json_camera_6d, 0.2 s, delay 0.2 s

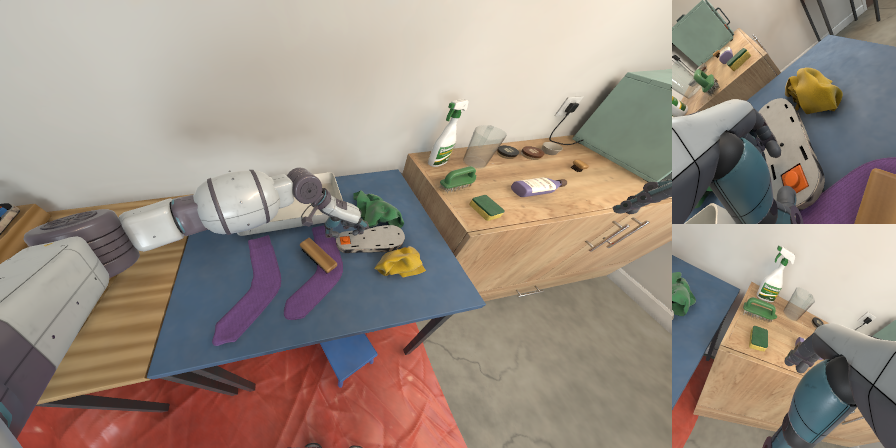R 608 17 422, 0 66 75, 5 -75 66, 119, tips 21 -14 152, 30 130 154, 6 130 155. L 33 38 777, 2 63 78, -99 10 -6, 26, tips 24 -26 134, 25 -91 135, 8 -54 91. Base. Head 3 49. Camera 658, 0 -66 -75
{"right": {"position": [0.608, 0.017, 0.422], "rotation": [-0.999, -0.035, 0.032, 0.047, -0.750, 0.659], "gripper": 0.119, "thumb": [0.021, -0.014, 0.152], "index": [0.030, 0.130, 0.154], "middle": [0.006, 0.130, 0.155]}, "left": {"position": [0.033, 0.038, 0.777], "rotation": [0.120, 0.773, -0.623, -0.993, 0.105, -0.061], "gripper": 0.026, "thumb": [0.024, -0.026, 0.134], "index": [0.025, -0.091, 0.135], "middle": [0.008, -0.054, 0.091]}, "base": [0.000, 0.000, 0.000], "head": [0.049, 0.848]}

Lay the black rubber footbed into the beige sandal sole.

{"right": {"position": [0.609, 0.017, 0.422], "rotation": [-0.999, -0.035, 0.032, 0.047, -0.751, 0.659], "gripper": 0.119, "thumb": [0.021, -0.014, 0.152], "index": [0.030, 0.130, 0.154], "middle": [0.006, 0.130, 0.155]}, "left": {"position": [0.033, 0.035, 0.772], "rotation": [0.119, 0.771, -0.626, -0.993, 0.103, -0.062], "gripper": 0.025, "thumb": [0.025, -0.027, 0.134], "index": [0.025, -0.089, 0.135], "middle": [0.008, -0.054, 0.093]}, "base": [0.000, 0.000, 0.000], "head": [0.048, 0.848]}
